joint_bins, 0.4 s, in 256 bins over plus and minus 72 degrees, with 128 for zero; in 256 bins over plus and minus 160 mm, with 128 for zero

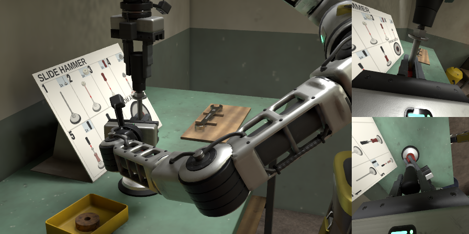R joints 126 0 -128 66 -41 78 154, 499 -5 288, 0 0 -100, -96 28 0, 36. L joints 55 32 -74 77 -19 43 -103, 500 -22 167, 8 -100 -2, -100 -8 0, 12. Torso joints 473. Base. Camera 176 963 546, 22 -91 -34, -97 -24 -1

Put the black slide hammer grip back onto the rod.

128 128 128 128 128 128 128 106 128 128 128 128 128 128 128 1 128 128 128 128
